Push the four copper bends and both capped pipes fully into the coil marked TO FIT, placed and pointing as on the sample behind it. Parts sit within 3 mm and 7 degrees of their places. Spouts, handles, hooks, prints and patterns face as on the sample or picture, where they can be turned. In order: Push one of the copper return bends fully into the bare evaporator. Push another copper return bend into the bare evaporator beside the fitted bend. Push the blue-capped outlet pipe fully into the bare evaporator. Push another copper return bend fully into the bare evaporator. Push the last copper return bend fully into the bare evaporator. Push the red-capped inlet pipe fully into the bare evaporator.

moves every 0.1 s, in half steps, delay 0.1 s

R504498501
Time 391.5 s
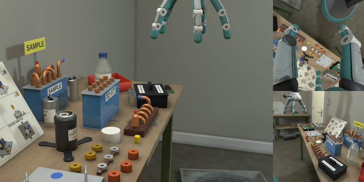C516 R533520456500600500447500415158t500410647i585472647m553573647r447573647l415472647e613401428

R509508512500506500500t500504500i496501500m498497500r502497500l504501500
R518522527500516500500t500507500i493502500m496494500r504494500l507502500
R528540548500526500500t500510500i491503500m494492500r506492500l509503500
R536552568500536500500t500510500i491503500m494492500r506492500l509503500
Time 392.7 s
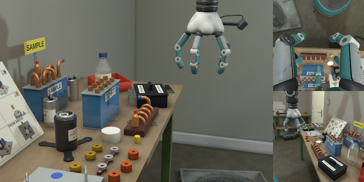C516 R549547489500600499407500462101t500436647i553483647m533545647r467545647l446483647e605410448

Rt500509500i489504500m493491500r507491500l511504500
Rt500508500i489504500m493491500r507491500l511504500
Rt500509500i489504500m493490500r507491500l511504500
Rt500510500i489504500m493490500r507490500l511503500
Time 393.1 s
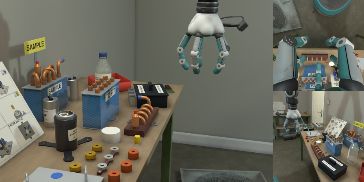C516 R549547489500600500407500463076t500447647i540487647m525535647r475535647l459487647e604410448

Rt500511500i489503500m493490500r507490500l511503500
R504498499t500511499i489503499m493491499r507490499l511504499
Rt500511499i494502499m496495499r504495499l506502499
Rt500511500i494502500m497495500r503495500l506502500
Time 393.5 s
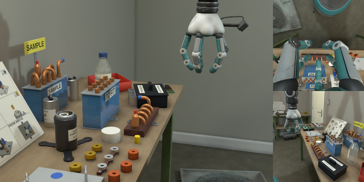C516 R550547489500600500407500463049t500461646i528491647m517524647r483524647l471491647e605409448

R502498501t500511500m498497500r502497500l504501500
Rt500505500i499500500m499499500r501499500l501500500
Rt500509496i485505493m491487493r509487493l515505493
Rt500502500i499500500m499499500r501499500l501500500 B501500500
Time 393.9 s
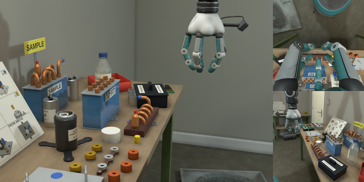C516 R550547489500600500407500463034t500472646i523493645m514519645r486519645l477492645e605409448

Ri499500500m500500501r500500501l500500501 B506500500
Rt500507498i491503496m495493496r505493496l508503496 B515500500
Rt500500501i503499501m502503501r498503501l497499501 B525501500
Rt500501500i501500500m500501500r500501500l500500501 B534501500
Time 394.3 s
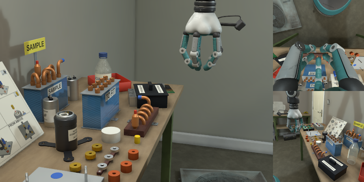C516 R545547492500600500407500463023t500477645i516494643m510514643r490514643l483494643e600410451

Rt500497502i508498503m505506503r495506503l493498503 B541501500
Rt500499501 B545501500
Rl497499501 B546501500
B546501500
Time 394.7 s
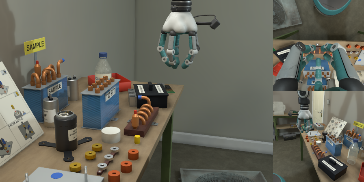C516 R528547502500600500407500463034t500474647i524493646m515520646r485520646l476492646e583410460

B543501500
B537501500
B530501500
B522500500
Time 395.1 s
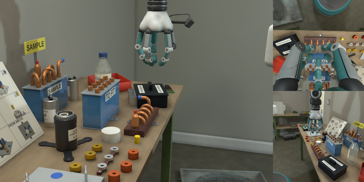C516 R514547510500600499407500463035t500474647i524492646m515520646r485520646l476492647e569409468

B512500500
hold
hold
hold
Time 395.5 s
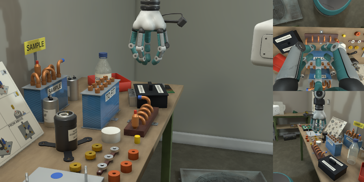C516 R512547512500600500407500463035t500474647i524492646m515520646r485520646l476492647e567409470

hold
hold
hold
hold
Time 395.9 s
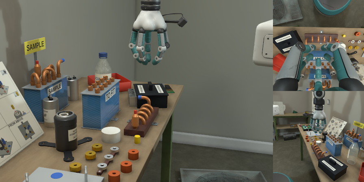C516 R512547512500600500407500463035t500474647i524492646m515520646r485520646l476492647e567410470

hold
R500522500
R495548502
R490580503
R489600502502502501500
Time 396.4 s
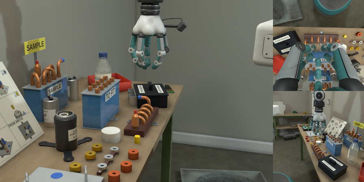C516 R511555512500600499407500463035t500474647i524492646m515520646r485520646l476492647e561415474

R491610501
R493604502
R497578501
R502546501
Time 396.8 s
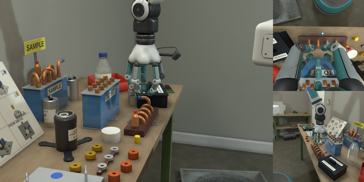C516 R508578512500600500407500463035t500474647i524492646m515520646r485520646l476492647e550428482

R503520499
R502508501
hold
hold
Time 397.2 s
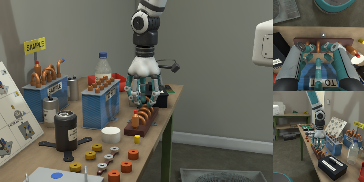C516 R508582512500600500407500463035t500474647i524492646m515520646r485520646l476492647e548431483

hold
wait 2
R505512498
R510524497498502499500
R507526498
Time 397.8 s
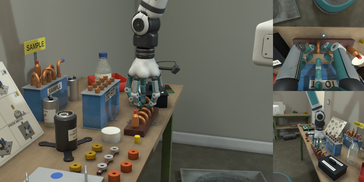C516 R509585512500600500407500464035t500474647i524492646m515520646r485520646l476492647e547432484

R504520499
R503510499
hold
R503502499t500502499i499500500m501501501r500501500l501500500
Rt500506500i496501500m499498501l504501500
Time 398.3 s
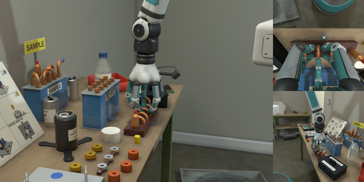C516 R509588512500600499407500464033t500474647i524492646m513519645r485520646l477493646e547434484

Rt500505500
Rt500505500i496501500m499497501l504501500
Rt500505500i496501500m498497501l504501500
Rt500505500i496501500m498496500l504501500
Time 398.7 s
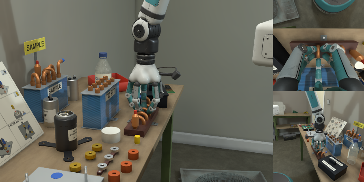C516 R509588512500600499407500464027t500481647i520494646m511516647r485521646l481494646e546434484

Rt500500499i496501500m497496500l504501500
Rt500499499i496501500m497495499l505501500
Ri496502500m497496500l505501500
Ri501500500m497496500l505502500
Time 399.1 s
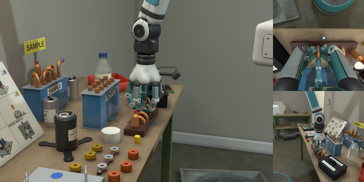C516 R509588512500600499407500464023t500481646i516495647m508511646r485521646l486495647e546434484

Ri501500499m497496500l505502499
Rl500500499
Rt500503499i493502498m497496497r502497499l505502497
Rt500505498i490503496m495494495r504494497l509503495
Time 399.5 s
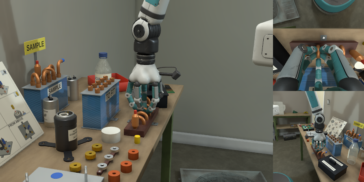C516 R509588512500600500407500464021t500481646i516495646m507509647r485521646l487495647e546434484

hold
Rt500503498i494502497m496495496r503496498l507503496
Rt500502499i495501498m497496497r502497499l506503497
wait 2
R502484501
R502466501
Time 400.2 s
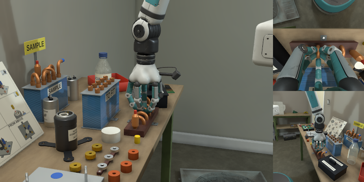C516 R509587512500600499407500464020t500482646i515496646m507509646r485520646l488496647e547434484

R497446503502508501500m497497498
R492432506500520500500
R481424512500540500500
R473420518500556500500i494501497
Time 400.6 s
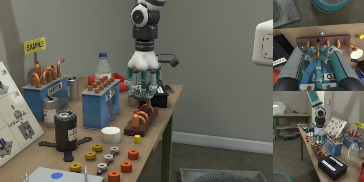C516 R507573513500600500402500480021t500482646i515496646m507509647r485520646l488496647e552425480

R468418519500564500500m496496497r503497498l506503496
R467418520500566500500t500503499i493501497r503496498l507504496
R467422522500564500500t500504498i492501496m495495496r504495498l508504495
R464428524498564499500i492502496
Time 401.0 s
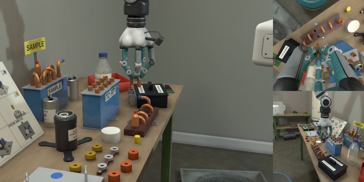C516 R499556518500600500404500527020t500482646i515496646m507509647r486520646l488496647e556419476

R457442525498566499500
R449456531500566500500
R439474536500564500500
R434488538499564502500r504495497
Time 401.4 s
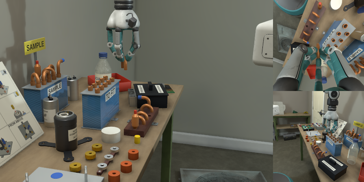C516 R488546524501600500428501569020t500482646i515496646m507509647r486520646l488496647e554422477

R431498540501562503500
R436500539502556501500
R450502529500538500500
R467500520500520500500
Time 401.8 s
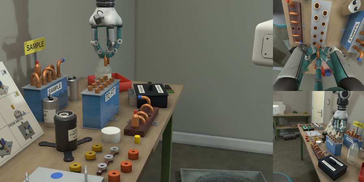C516 R474547532501600499460501592020t500482646i515496646m507509647r486520646l488496647e546433482

R485498512501510503500t500502499i493501496m496496497r502496498l507503496
R496498505t500501500i494501497m497497498l506503497
hold
hold
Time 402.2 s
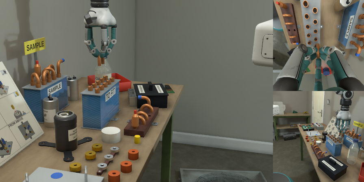C516 R471547534500600500464500593020t500482646i515496646m507510647r486520646l488496647e545435483

Rt500502499r502497499
hold
hold
R501516498497500503500
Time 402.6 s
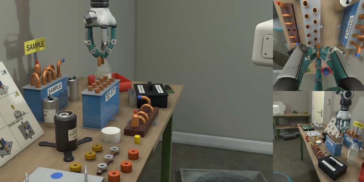C516 R471547534500600500464500593020t500482646i515496646m507510647r485520646l488496647e545434483

R499534497494502506500
R498544499
R500542500
R503532499
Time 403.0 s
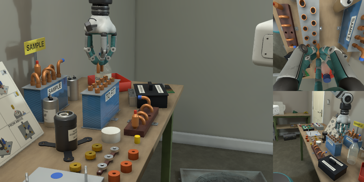C516 R471556533497600497465502594020t500482646i515496646m507510647r485520646l488496647e543439485

R503518499
R502510501
R502510501
hold
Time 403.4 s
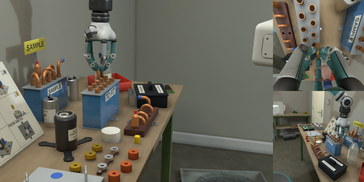C516 R471559533497600497465502594020t500482646i515496646m507510647r485520646l488496647e542441485

hold
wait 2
Rt500501499i496501498m498498498l505503497
Rt500501500i498500499m499499499r501499499l502501499
Rt500499500i501500500m500501500r500501500l499500500
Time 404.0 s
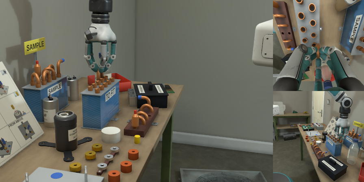C516 R471559533497600497465502594021t500482646i515496646m507510647r485520646l487496647e542441485

Rr499501500
Rt500499500m500501500l499500500
Rt500498500i501499500m501501500r499501500l499500500
Rt500497500i503499500m502502500r498502500l497499500
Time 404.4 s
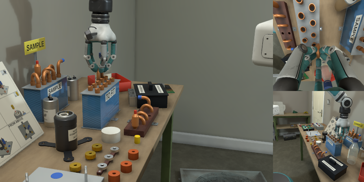C516 R471559533497600497465502594023t500481646i516496646m507511647r485522646l486496648e542441485

Rt500496500i506497500m504505499r497503500l494498499
Rm505507499l492497499
Ri504498500m505507500r499501500
Rr501500500
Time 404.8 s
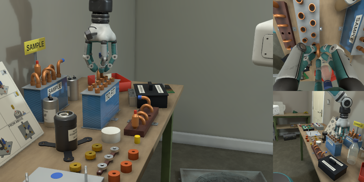C516 R471559533497600497465502594033t500477646i521493646m511516646r482524646l480494646e542441485

Rr501499500
Rr502498500
Rr502497500
hold
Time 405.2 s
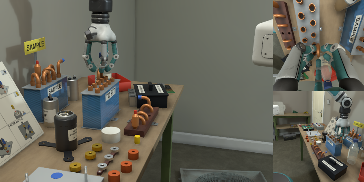C516 R471559533497600497465502594034t500477646i522493646m514520647r484523646l477493646e542441485

Rr502497500
R502492501
R504486501t500501500i499500500m499498500r500500501l501500500
R504480501t500504500i496501500m497496500r502498500l504501500
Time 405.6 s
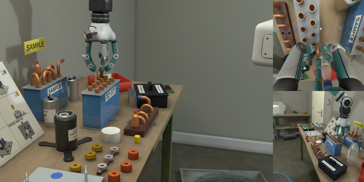C516 R471558533497600497465502594032t500477646i522493646m514519647r485520646l477493646e543440485

R504480501501500498500m497496500r503496500
R504484501503500497500t500504500i496501500m497495500l505501500
R503488499503498497500t500504500i496501500m497495500r503496500l505502500
R501492498503498497500t500504500i496501500m497495499r503496500l505502500
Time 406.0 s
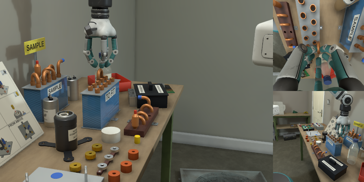C516 R471555534499600499464501593021t500482646i518494646m510514647r488517647l482494647e543439484

Rt500504500i496501500m496495499r503496500l505502500
Rt500504500i495502500m497496500r503496500l505502500
R504502501t500504500i495502500m497496500r503496500l505502500
R504506501t500504501i495502500m497496500r503495500l505502500
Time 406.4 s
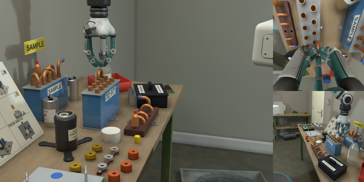C516 R471555534500600500464500593010t500487646i513496647m507509647r491512647l488496647e543439484

R504508501t500504501i495502500m497496500r503495500l506502500
R503512499t500505500i494502499m496494502r504495499l507502501
R504518499t500507499i492503501m496494501r505493500l508502501
R504520499i492503500r506492500
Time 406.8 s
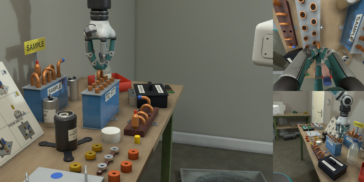C516 R471557534499600500464500593006t500489649i512496650m506508651r493511649l490497651e542440484

R507526498t500509495i487504493m491488492r507489493l513504492
R508536496i488504490r507490491l513504491
R508544496499500497500m492489492r507490490
R510544497
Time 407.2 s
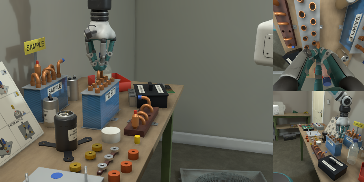C516 R471558534499600501464499593006t500489648i512496649m504506650r492512649l492498650e542441485

hold
hold
R507536498
R507528498
R507522498
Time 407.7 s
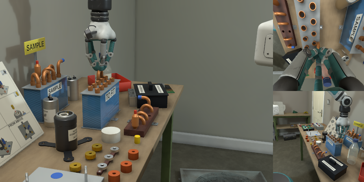C516 R471558534499600500464499593006t500489648i512497649m504506650r492512649l492498649e542441485

R505516498
R505508498
R505502498
R505498498r508489493
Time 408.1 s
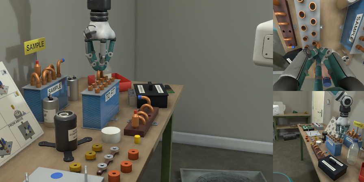C516 R471558534500600500464500593005t500489648i512497649m504506649r492511649l492498649e542441484

R504494499i488503493m494491494
Rt500502497i495502495m499497496r504495495l505501495
Rt500492499i506498498m506508499r498503498l493496498
Rt500485499i513496499m513517501r493509499l484494499
